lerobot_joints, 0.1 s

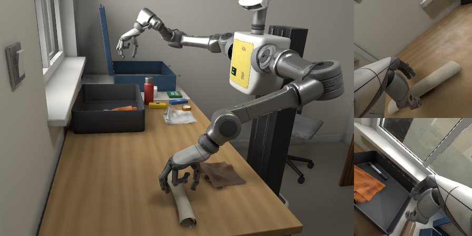R joints 61 68 -37 117 66 -86 51, 661 -293 283, 0 -1 -100, 99 10 0, 39, tips 14 23 134, 26 78 135, 7 78 135, -11 43 71. L joints 23 92 -44 95 80 -29 17, 587 637 49, 3 0 -100, -100 2 -4, 63, tips 12 -12 134, 26 -91 136, 7 -91 135, -11 -43 71. Torso joints 642. Base. Camera 794 1342 551, -24 -90 -36, -97 24 5
{"right_j1.pos": 61.2, "right_j2.pos": 68.1, "right_j3.pos": -37.5, "right_j4.pos": 116.5, "right_j5.pos": 66.0, "right_j6.pos": -86.2, "right_j7.pos": 50.6, "right_grip.pos": 38, "right_thumb_x.pos": 14.1, "right_thumb_y.pos": 23.1, "right_thumb_z.pos": 134.1, "right_index_x.pos": 25.8, "right_index_y.pos": 78.2, "right_index_z.pos": 135.2, "right_middle_x.pos": 6.8, "right_middle_y.pos": 78.3, "right_middle_z.pos": 135.0, "right_ring_x.pos": -10.6, "right_ring_y.pos": 43.1, "right_ring_z.pos": 71.4, "left_j1.pos": 22.9, "left_j2.pos": 92.4, "left_j3.pos": -43.9, "left_j4.pos": 95.5, "left_j5.pos": 80.4, "left_j6.pos": -29.3, "left_j7.pos": 16.7, "left_grip.pos": 61, "left_thumb_x.pos": 12.3, "left_thumb_y.pos": -11.9, "left_thumb_z.pos": 133.8, "left_index_x.pos": 25.6, "left_index_y.pos": -91.1, "left_index_z.pos": 135.5, "left_middle_x.pos": 7.0, "left_middle_y.pos": -91.1, "left_middle_z.pos": 135.2, "left_ring_x.pos": -11.3, "left_ring_y.pos": -43.4, "left_ring_z.pos": 71.2, "t1.pos": 642.2, "forward.pos": 0.0, "left.pos": 0.0, "turn_left.pos": 0.0}

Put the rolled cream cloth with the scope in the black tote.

{"right_j1.pos": 61.2, "right_j2.pos": 68.1, "right_j3.pos": -37.5, "right_j4.pos": 116.5, "right_j5.pos": 66.0, "right_j6.pos": -86.2, "right_j7.pos": 50.6, "right_grip.pos": 38, "right_thumb_x.pos": 14.3, "right_thumb_y.pos": 23.1, "right_thumb_z.pos": 134.1, "right_index_x.pos": 25.8, "right_index_y.pos": 77.8, "right_index_z.pos": 135.2, "right_middle_x.pos": 6.7, "right_middle_y.pos": 77.8, "right_middle_z.pos": 135.0, "right_ring_x.pos": -10.6, "right_ring_y.pos": 42.9, "right_ring_z.pos": 70.7, "left_j1.pos": 22.2, "left_j2.pos": 91.0, "left_j3.pos": -44.3, "left_j4.pos": 94.7, "left_j5.pos": 78.6, "left_j6.pos": -28.3, "left_j7.pos": 17.2, "left_grip.pos": 59, "left_thumb_x.pos": 12.2, "left_thumb_y.pos": -11.8, "left_thumb_z.pos": 134.8, "left_index_x.pos": 25.6, "left_index_y.pos": -89.9, "left_index_z.pos": 135.5, "left_middle_x.pos": 7.0, "left_middle_y.pos": -90.1, "left_middle_z.pos": 135.2, "left_ring_x.pos": -10.3, "left_ring_y.pos": -43.4, "left_ring_z.pos": 71.2, "t1.pos": 642.3, "forward.pos": 0.0, "left.pos": 0.0, "turn_left.pos": 0.0}
